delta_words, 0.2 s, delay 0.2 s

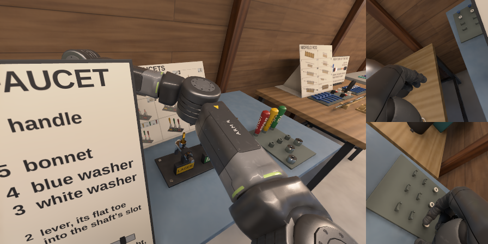R -337 330 396, -2 99 16, -94 4 -34, 13, tips 15 27 124, 15 66 125, 7 43 75, -10 40 66, -22 39 59. L -385 203 -81, 0 100 0, 70 0 -71, 96, tips 15 12 123, 21 -106 124, 4 -106 125, -13 -107 122, -28 -104 102. Base. Head -45 29. Camera 440, 6 57 82, 99 -10 0

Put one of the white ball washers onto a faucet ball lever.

R left 70 down 53 away 31 tipnear 1 cw 7 tipleft 6 open 1t500500499i500500500m500500500r500501499l500500500 L right 0 tipaway 0 B500500500 E501500
